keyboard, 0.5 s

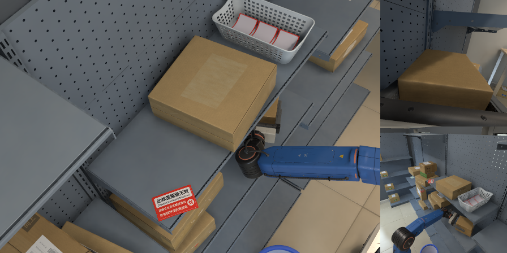R 119 1304 922, 21 18 96, 98 0 -21, 118. Camera 2279, -9 84 54, 99 11 0

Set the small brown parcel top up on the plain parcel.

> d9 r10 s11 q3 x2
